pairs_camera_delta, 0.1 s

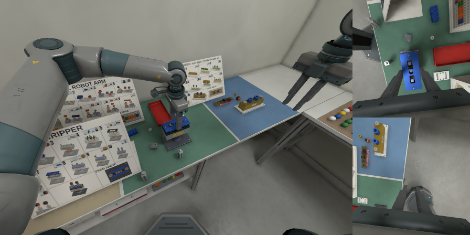R 438 -51 472, 0 70 72, 42 65 -63, 28. L -1 26 624, 0 69 72, -42 -65 63, 58. Base. Head 0 46. Camera 612, 0 -69 -72

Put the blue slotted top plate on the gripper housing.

R: position x=+0 y=+0 z=+0 rotation rx=+0.0 ry=+0.0 rz=+0.0 | L: position x=+0 y=+9 z=+10 grip=-10 | base forward=+0 left=+0 turn_left=+0.0
